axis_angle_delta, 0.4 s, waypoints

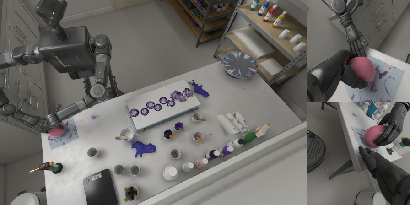R 338 -367 -14, 3 3 -100, 51 86 4, 29, tips 56 104 74, 26 143 97, 4 153 102, -17 145 98, -40 123 85. L 419 -218 57, 0 0 -100, 23 97 0, 73, tips 16 -1 124, 21 -88 126, 4 -90 125, -12 -86 122, -28 -85 109. Base. Camera 890 395 1097, -46 9 -89, 19 98 0

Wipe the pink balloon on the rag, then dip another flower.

right position: -0.4 -0.2 -0.4; rotation: -0.71 0.70 -0.03 2.3; gripper: 1.4; index: 0.0 0.0 0.0; middle: -0.1 -1.2 1.2; ring: 0.0 0.0 0.0; little: 0.0 0.0 0.0
left position: 3.3 6.9 -0.1; rotation: 0.84 -0.53 0.14 0.2; gripper: 5.9; thumb: 0.0 -0.5 0.2; index: 0.0 0.3 0.1; middle: 0.0 0.2 0.0; ring: -0.1 0.2 0.0
base: 0.0 -0.1 0.0
